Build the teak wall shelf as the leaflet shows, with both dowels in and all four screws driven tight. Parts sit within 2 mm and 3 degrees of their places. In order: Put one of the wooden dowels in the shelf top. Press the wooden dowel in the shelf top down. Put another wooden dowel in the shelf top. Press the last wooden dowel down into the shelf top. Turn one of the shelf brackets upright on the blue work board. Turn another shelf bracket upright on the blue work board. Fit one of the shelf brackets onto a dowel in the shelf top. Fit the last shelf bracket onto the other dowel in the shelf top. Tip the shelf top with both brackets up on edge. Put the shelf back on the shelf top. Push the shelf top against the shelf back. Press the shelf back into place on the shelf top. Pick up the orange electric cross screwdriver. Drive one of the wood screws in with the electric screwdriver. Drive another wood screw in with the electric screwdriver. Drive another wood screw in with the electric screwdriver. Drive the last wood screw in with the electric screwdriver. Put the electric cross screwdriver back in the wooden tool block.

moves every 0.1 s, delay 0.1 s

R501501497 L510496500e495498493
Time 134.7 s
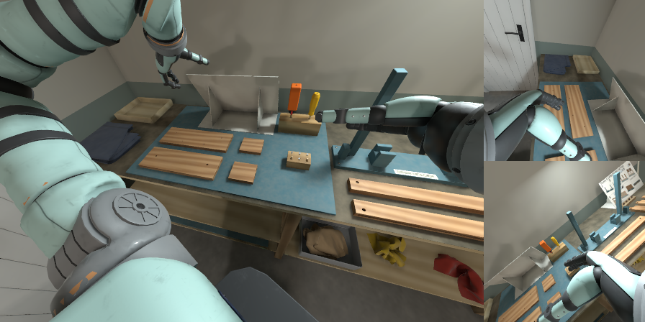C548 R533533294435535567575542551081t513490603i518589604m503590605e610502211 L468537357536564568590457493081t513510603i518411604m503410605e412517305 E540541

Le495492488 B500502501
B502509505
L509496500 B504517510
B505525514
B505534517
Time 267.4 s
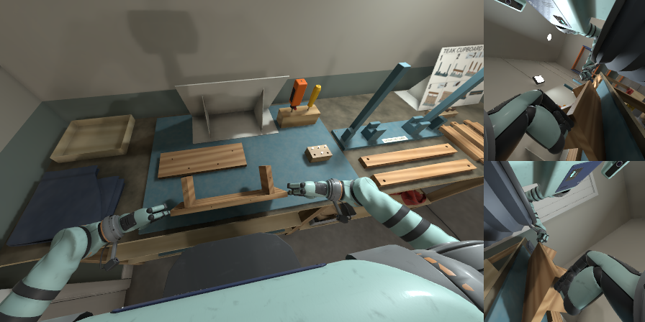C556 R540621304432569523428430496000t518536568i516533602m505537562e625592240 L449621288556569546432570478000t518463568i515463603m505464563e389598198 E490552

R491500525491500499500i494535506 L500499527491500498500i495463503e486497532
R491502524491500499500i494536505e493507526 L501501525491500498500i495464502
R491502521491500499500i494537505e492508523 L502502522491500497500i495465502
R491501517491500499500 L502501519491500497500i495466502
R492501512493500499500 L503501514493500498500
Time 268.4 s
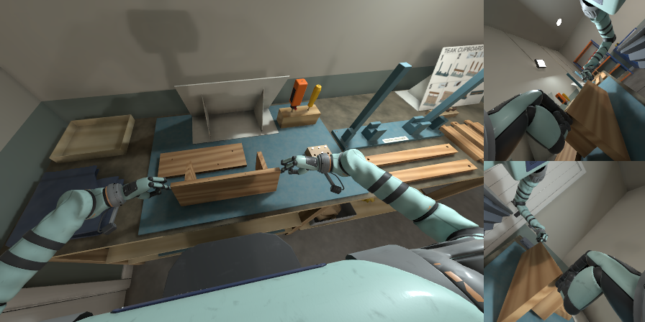C556 R539621319434575507426434512000t518537568i515539604m505537562e624591256 L445621303559575529435566462000t518463568i514458605m505464563e382594215 E490552

Ri495532503 Li496470502
Ri495531503 Li496471502
Ri495530503 Li496472502
Ri496530503 Li496473502
R496499498i496529504 L503500498
R499499498i496528504 L500500498i496474502
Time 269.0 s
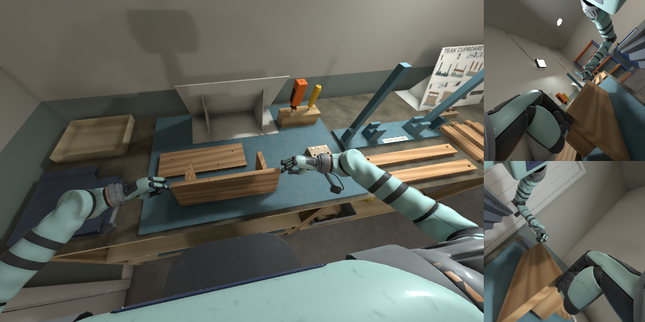C556 R539621319434575507426434512000t518537568i515539604m505537562e624592256 L445621303559575529435566462000t518463568i514457605m505464563e382594215 E490552

R502499499 L497499498i497476502
R505498499i496526502 L495498497i497478501
R508496500i496525501e499503497 L493497497i498482501
R509493502500499500500i497520500e499503497 L490496498i498486500
R499481508i498513499 L483498509500500501500i499491500
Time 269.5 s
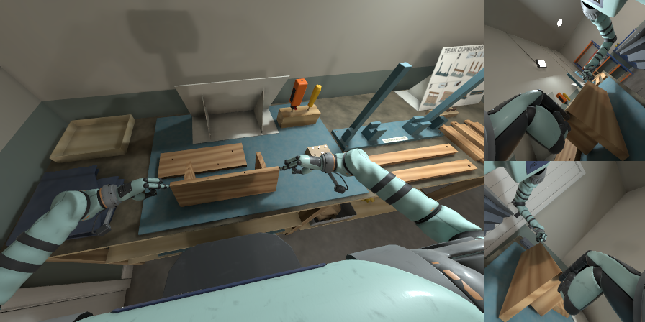C556 R543620320434575506426434512000t518537568i511561608m505537562e624592255 L441620302559575529435566462000t518463568i512441608m505464563e381593213 E490552

R487468516500500499500i499505499 L477501521i501507499
R478471525501500498500i502486499 L475502527500500502500i502513498
R472481531501500498500i503482498 L474502528i502513498
R469490534501500498500i502484498 L474501527500500502500i501509498e503504524
R467497534501501497500i501491498 L475501526500500503500i501506499e504504525
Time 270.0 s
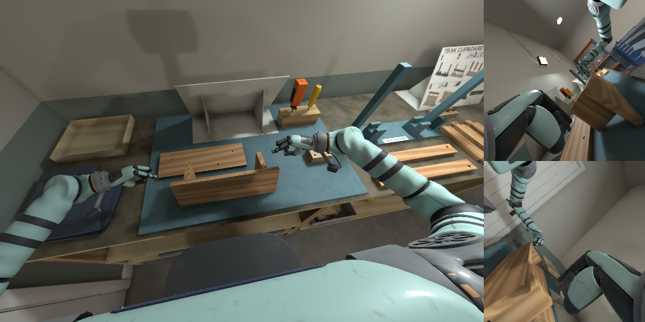C556 R531609334437577506424436511000t518537568i514546606m505537562e619590273 L427622316557577529433564463000t518463568i514456606m505464563e382594225 E490552

R468506533501501497500i501494498 L476501526500500503500e506504526
R471516531501501498500 L475501526500499503500e507503528
R477528524501500498500 L475501526500499503500e507500529
R484536517 L477501524500500503500e508501530
R491526509501501499500 L486500515e507502521
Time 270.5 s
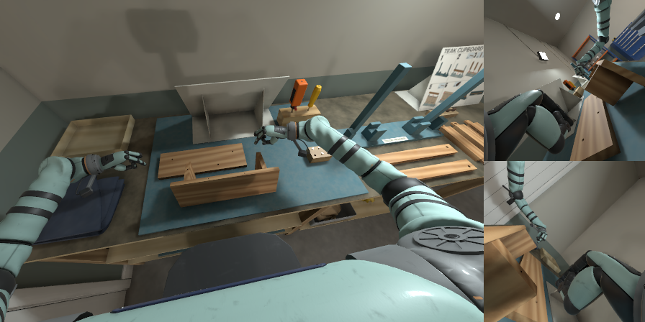C556 R517621350439579506421439510000t518537568i515540604m505537562e603596287 L414624330554579528430561463000t518463568i515460604m505464563e386596241 E490552

R498510502 L496499505
L500498499
R501499498
hold
hold
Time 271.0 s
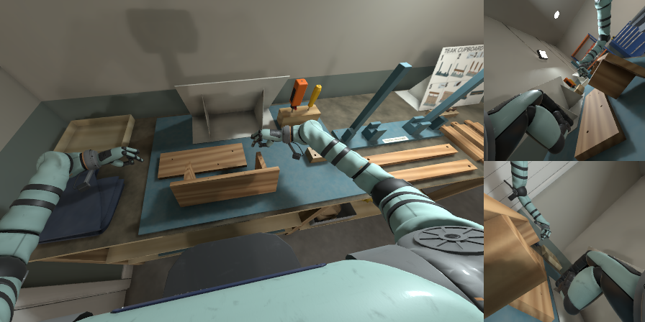C556 R516624351440580508421439511000t518537568i515540604m505537562e602598288 L412624332553580528430560463000t518463568i515460604m505464563e386596243 E490552

hold
hold
R497516498500500498500 L505516500499499502500
R494534497500500496500 L508534500498499504500
R493536498500500496500 L507536500
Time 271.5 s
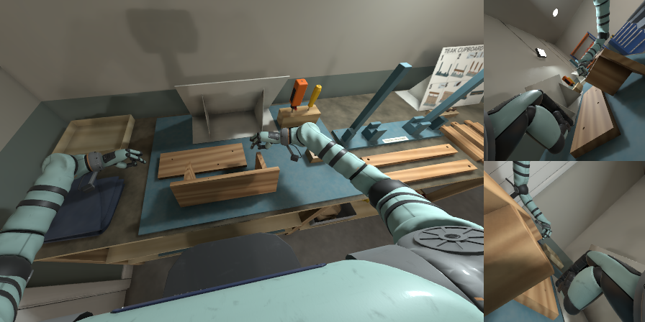C556 R515631350442581507419442511000t518537568i515540604m505537562e598600287 L414632332551582527428558461000t518463568i515460604m505464563e389598244 E490552

R494531499500500497500 L506530501499500503500
R496523498 L505522500
R498516498 L503515499
R499509498 L503509499
R498503499 L504504500
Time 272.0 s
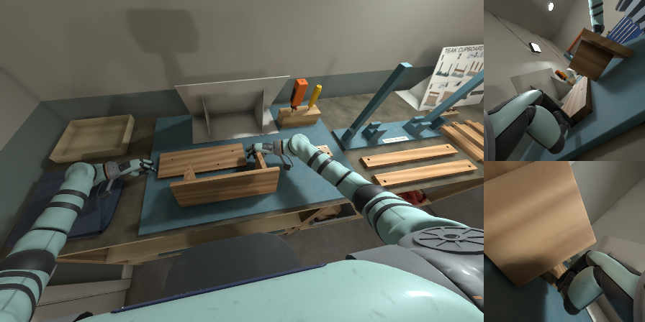C556 R513644350444583507418444511000t518537568i515540604m505537562e592605286 L416644332549583527427556461000t518463568i515460604m505464563e394602246 E490552

R496501499 L504501500
R495500498e499498503 L506499500
R491499497 L510498501
R488498496i499503501 L513498501i500501500
R490499496i499504502 L511499501i500498501
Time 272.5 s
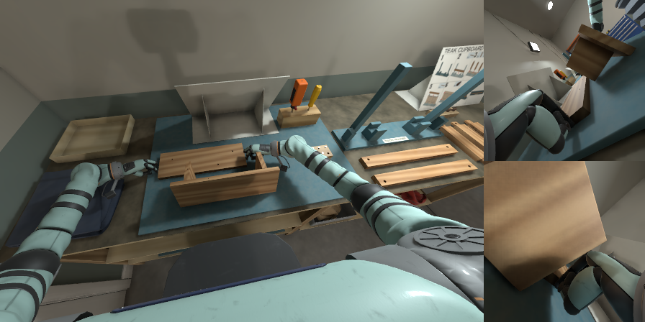C556 R509644349445583508418444511000t518537568i516532601m505537562e591605287 L419644333549583527427555460000t518463568i516469601m505464563e395603246 E490552

R494498497i498509504 L506499499500500499500i499494503
R496495497500500501500 L504496499501500498500i498491504
R499491498501500503500i498510504 L506492500502500497500i498489505
R508489500501500504500i498510504 L515489502502500496500i497486506
R517489502500500505500i498511504 L526489504502500496500i497484506
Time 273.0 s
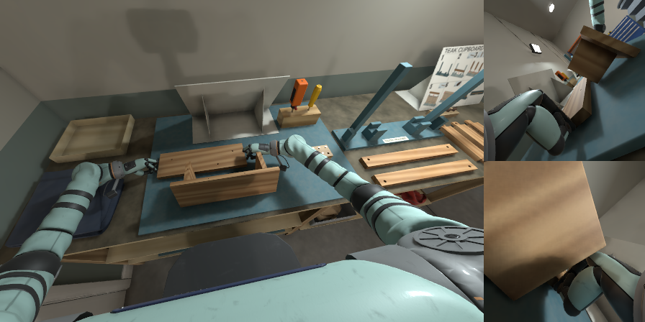C556 R510642349443582508419442510000t518535568i516531601m505537562e592605286 L421642333551581528428558461000t517465568i517471600m505464563e395603246 E490552

R522489504500500505500i498512504 L530490505502500496500i497483507
R523490504501500505500i497514505 L531490506502500496500i496481507
R522489504501500505500i497515505 L531489506502500495500i496480507e508505504
R520486504501500506500i497516505 L528486506503500495500
R516481503501500506500i497517506 L524482505503500494500i496478508
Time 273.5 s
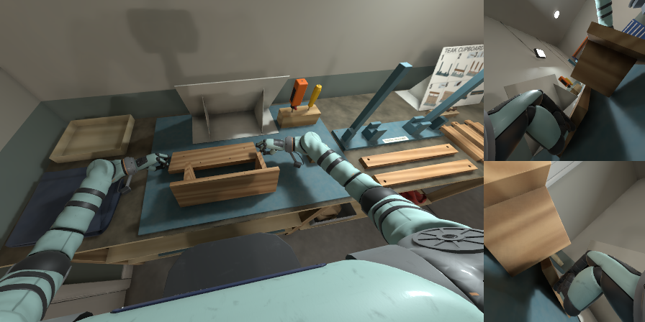C556 R524636353436576509425435510000t518535568i516531601m505537562e597604283 L435636337557576531433565464000t518464568i517471600m505464563e398606246 E490552

R512477501500500506500i497519506 L520477503503500494500i496476508
R508474500500500504500i497520506e504499498 L517474502i495475508
R505473500 L515472502i495474508
R500471499i496522507 L511471501i495472507
R497470499i496524507 L507470500
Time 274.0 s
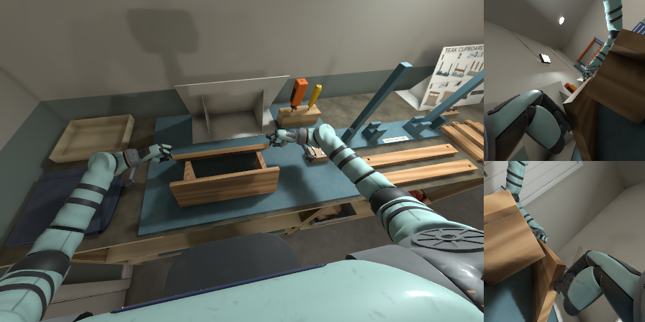C556 R530623354432573510428432510000t518535568i516530600m505537562e603600282 L441623338560573533436568465000t518464568i516469601m505464563e396605246 E490552

R495470498i496525507 L506470500i495472507
R494470497 L506471499
R495471495i495527508 L506471496i495472506
R495471492i495529507 L507471494
R496472489i495530507 L508472492i495471506
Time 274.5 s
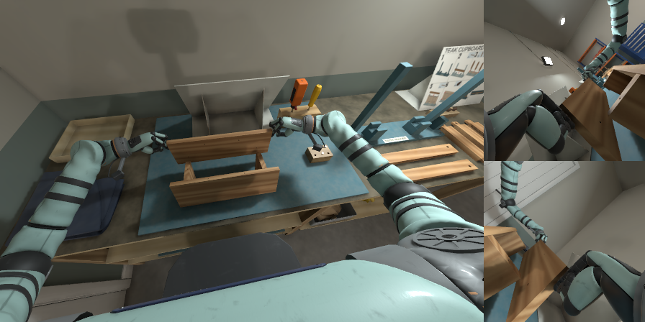C556 R531609353432573510428432510000t518536568i516531601m505537562e607596283 L441610337560573533436568465000t518464568i516468601m505464563e392601245 E490552

R496475487i495531507 L508474490i495470506
R496481484i495533507 L509481486i495469506
R497487481i494534507 L509488483i495468506
R498493476i494535507e510498486 L510493478e495499485
R498497472i494536506e511499483 L511496474i494467506e495500481
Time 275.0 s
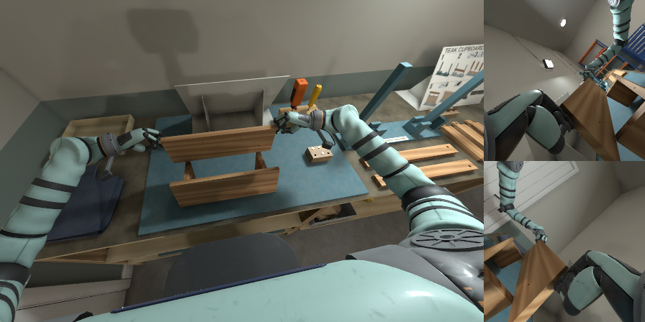C556 R533600345432573510428432510000t518536568i516532601m505537562e615591278 L442600329560573533436568465000t518464568i516468601m505464563e386597239 E490552

R498501470i494537506e509503480 L512501472500501498500i494466506e498504479
R498506470i494538506e507506479 L512505473i494465506
R498510473e505507479 L511509475i494464506
R498513474e503508480 L511513477
R497516477i494538505e501510481 L511516479i494463506
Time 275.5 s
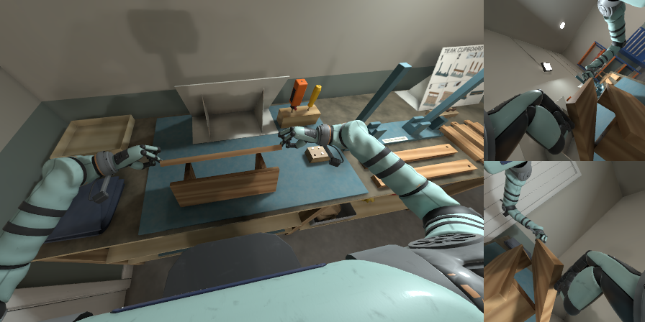C556 R535604331432573510428432509000t518536568i516533602m505537562e620592266 L445604316560573533436569465000t518464568i516468601m505464563e385599226 E490552

R496517480e498511483 L510517482i494462506
R495515485e497510488 L509515488
R495512489e496508492 L509513492
R494511492e496508494 L509511494i494461506
R494509494e495507496 L508509496
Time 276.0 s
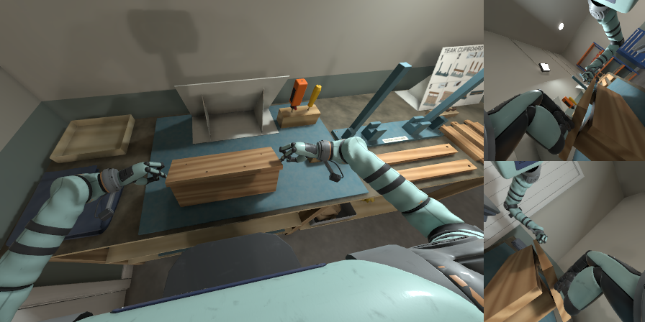C556 R536611325432573510428431509000t518536568i516533602m505537562e620595260 L446611310560572533436569466000t518463568i516467602m505464563e387602220 E490552

R493505495e496506498 L507506498i494460505
R493501496e497504500 L507502499
Re497504501
hold
hold
R491500498 L507499500
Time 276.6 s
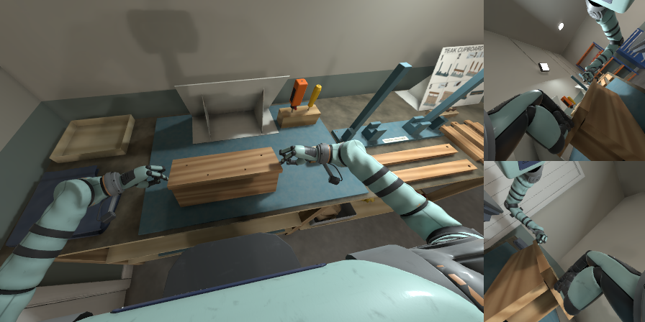C556 R537613325432573510428432509000t518536568i516533601m505537562e620596258 L446613309561573533436569466000t518463568i515465602m505464563e388603218 E490552

L507500501
R491501498 L507501501
R492502498 L507501500
R496501498 L504501500
R499501498 L502501499
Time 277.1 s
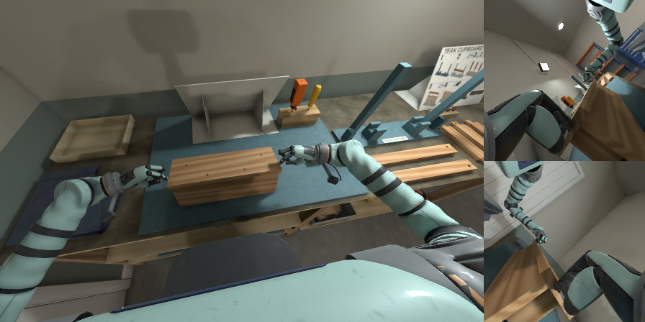C556 R536614325432573510428431509000t518536568i516533602m505537562e619597259 L445614309561573533436569466000t518463568i515464603m505464563e388603218 E490552

R502500499i494538505 L500500499
R504499500 L498499499i495466503
R505499500500500501500 L497499498i495468502
R506499498 L496499496i496470500
R504503491500500499500i497524500 L500503490499500501500
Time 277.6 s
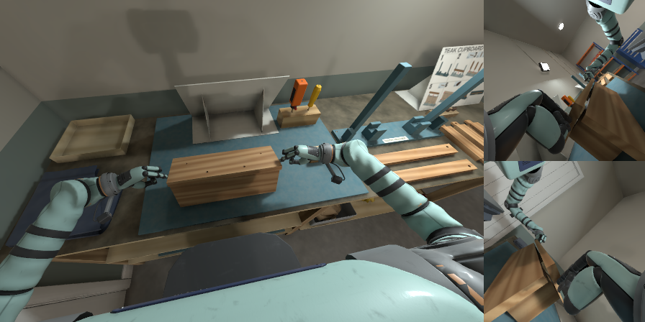C556 R540614326432572510428431510000t518537568i513550607m505537562e620596257 L442614308561572533436569465000t518463568i513449607m505464563e388602217 E490552

R501506485500500497500i498519499 L504507486499500503500i497480499
R499504487i498515499 L504504489i498484499
R498501494i498513499 L504500495i498487499
R497500498i499511500 Li498489499
Ri499509500 Li499491500
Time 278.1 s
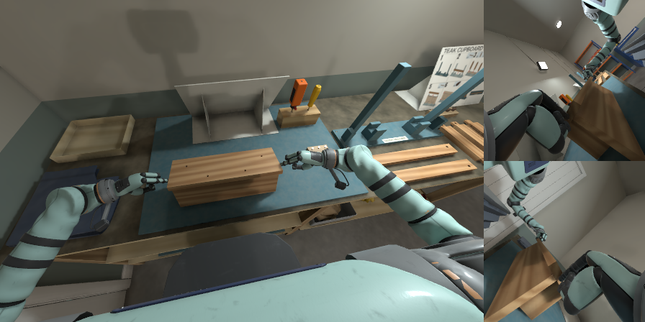C556 R542617322434574510426433510000t518537568i512555608m505537562e621596254 L442617305559574532435567465000t518463568i512444608m505464563e388602213 E490552

Ri499508500 Li499492500
Ri499506500 Li499494500
Ri499505500 Li499495500
Ri499504500 L502500500i499496500
R497500500i500503500 L501501501i500497500
R497500501i500502500 L500500502i500499500
R498500502i500502500 L500499502i500499500
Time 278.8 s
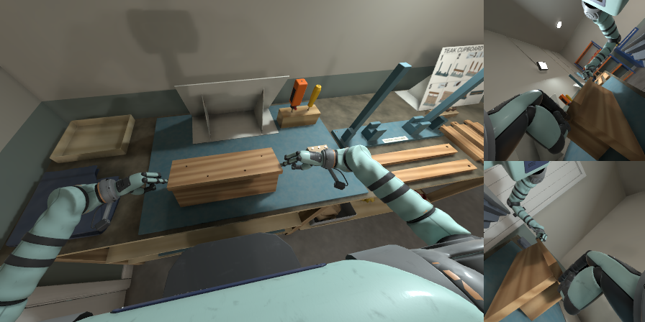C556 R541617322434574510427433510000t518537568i513552607m505537562e621596255 L442617305559574532435567465000t518463568i512447607m505464563e388602214 E490552

R499500502i500501500 L499500501i500500499
R501500501i500499500 L497501500i500502499
R503500499i501494499 L496501499i501507498
R504501499i501492498 L496501498i501508498
R505501500 L496500497
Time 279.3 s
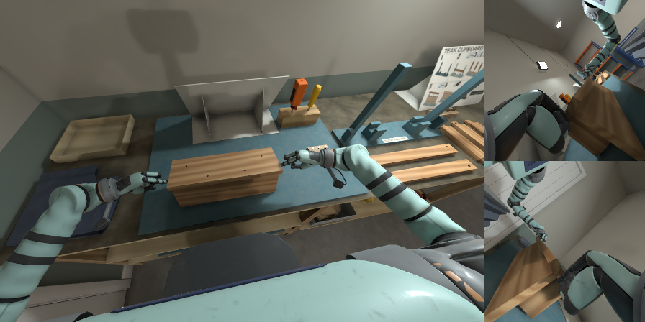C556 R542618323434574510426433510000t518537568i514546606m505537562e620597255 L441618306559574532435567465000t518463568i514456606m505464563e388602214 E490552

R506500500 L495499498i500502499
R506498500 L494498498
R505496500i500499500 L495497498i500499500
R504496500e504494501 L496497498i500499501
Re503495501 Li500499500
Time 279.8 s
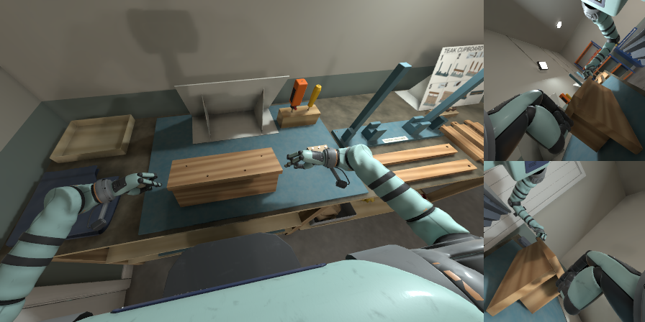C556 R544618324434574510426433510000t518537568i514540605m505537562e622595255 L438618305559574532435567465000t518463568i515462604m505464563e388601214 E490552

hold
Li500498501
Li500501500
Li500501500
Li499500500
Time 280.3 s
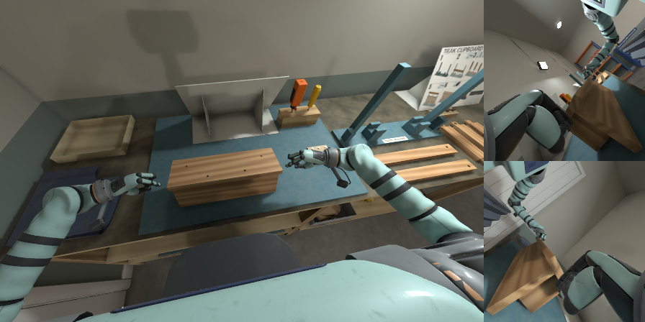C556 R545618324434574510426433510000t518537568i515540604m505537562e622595255 L438618305559574532435567465000t518463568i515461604m505464563e388601214 E490552

R497497496499500499500 L504497498499500501500i500499500
R491496492499500497500 L512495497498501503500
R489496492499500496500 L515495497499501503500
R491497495 L512497499
R493498497 L508498500
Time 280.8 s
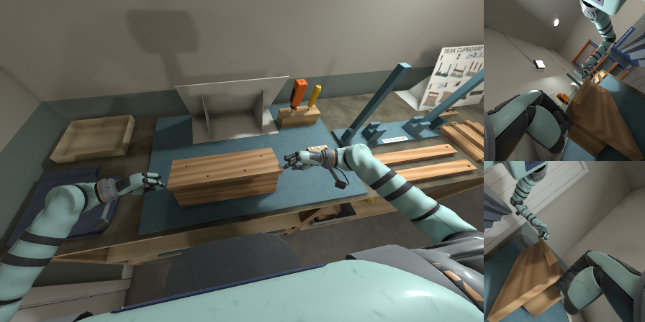C556 R541617322437577508424436511000t518537568i515540604m505537562e623594256 L442617305557577530432564464000t518463568i515460604m505464563e387600214 E490552

R494498498 L506498500500500500500
R495498498 L505498500
R496498498 L504499499
R497499499 L503499499
R497499499 L503499499i499497501
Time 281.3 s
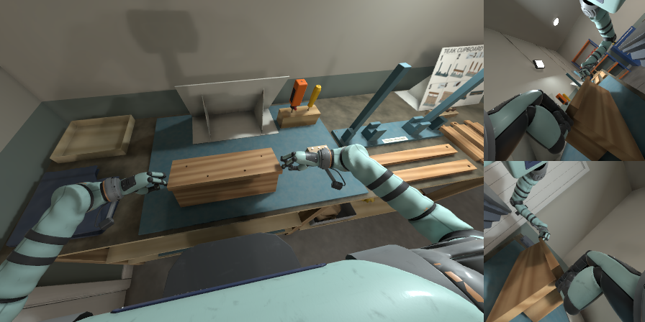C556 R538617321437577508424436511000t518537568i515538604m505537562e622594256 L445617305557577530432564464000t518463568i515462604m505464563e387601215 E490552

R497499498 L504499499
R497499498i500502501 L504499499i499496502
R497499498 L504499499
Ri499506502
R500499498i499508503 L501499499
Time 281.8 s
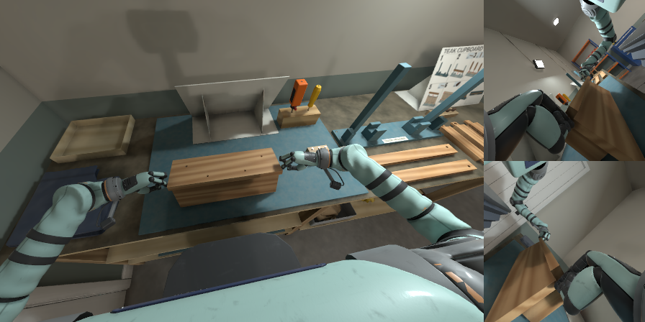C556 R537617321437577508424436511000t518536568i516535603m505537562e622594257 L446617305556577530432564464000t518463568i515465602m505464563e387601216 E490552

R503499498i498509503 L499499498
R504499499i498509503 L496499497
R505499500 L494499498i499492502
R507499500i499506502 L493499498i499493502
R508498501i500502501 L492499498i500498501
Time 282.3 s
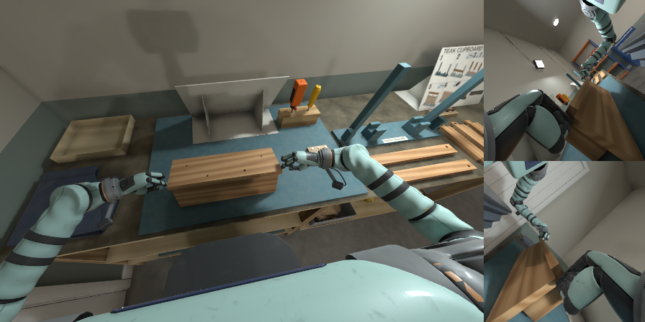C556 R540617321437577508424436511000t518537568i514544606m505537562e622594256 L444617305557577530432564464000t518463568i514459605m505464563e387601215 E490552

R508496494i500498499 L495496491i500501500
R507492481i501496499 L500492479
R504489474 L504490474
R501490477 L506491479
R498494485 L507493487
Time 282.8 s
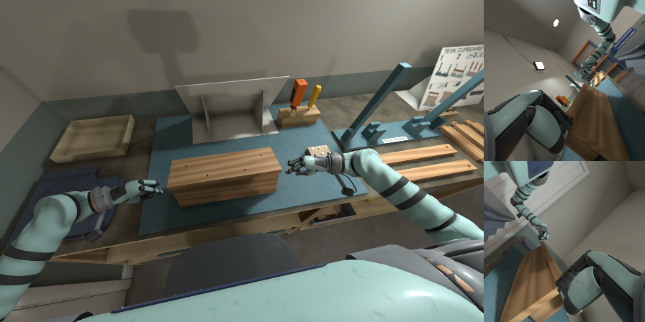C556 R543614314437577509424436511000t518537568i515541605m505537562e625591250 L443614297556577531432564464000t518463568i515460604m505464563e386598208 E490552

R495497492 L508496494
R488496496 L513497500
R479496497 L521496504
R480497497 L519496505
R490498498 L510497502
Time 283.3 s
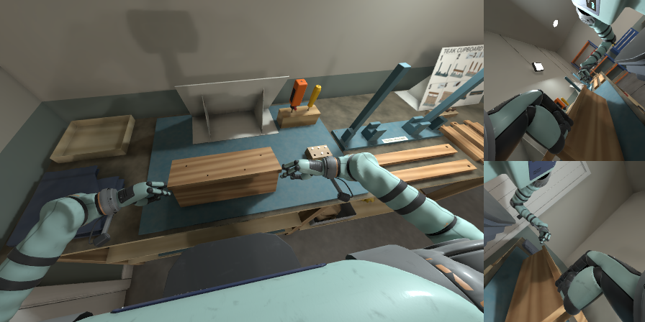C556 R536613310437577508424436511000t518537568i515541605m505537562e626591249 L451612295556577530432564464000t518463568i515460604m505464563e386598207 E490552

hold
hold
hold
R500498499
hold
hold
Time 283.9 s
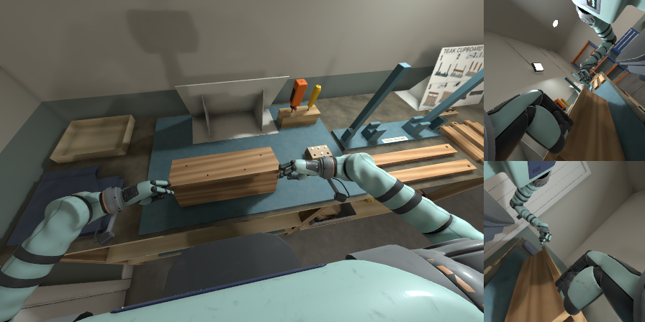C556 R535612310437577508424436511000t518537568i515541605m505537562e625592250 L453612296557577530432564464000t518463568i515460604m505464563e387599209 E490552

R500500504501500500500e500500504 L499500503
R499501507501500501500e498502507 L498501507
R499500507 L499501506
R500499505 L500500504
R500500502 L499500502
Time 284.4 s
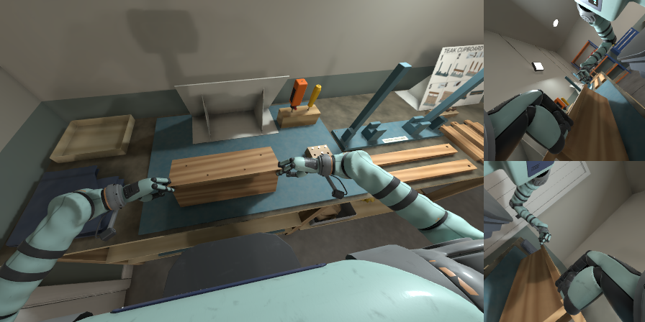C556 R534613313436576509424435510000t518537568i515541605m505537562e624592252 L452613298557577530432564464000t518463568i515460604m505464563e387600211 E490552

R499499500 L499499501
hold
R500498500 L500499500
hold
hold
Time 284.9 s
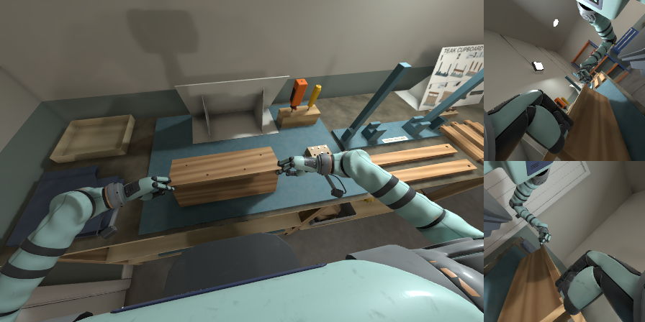C556 R534613314436576509424435510000t518537568i515541605m505537562e624592253 L452613299557577530432564464000t518463568i515461604m505464563e387600212 E490552

R500499499
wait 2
R504495496 L498495495
R508493494500500499500 L496491491
R513493497498500498500 L493490493
R516494503496501497500 L488489497
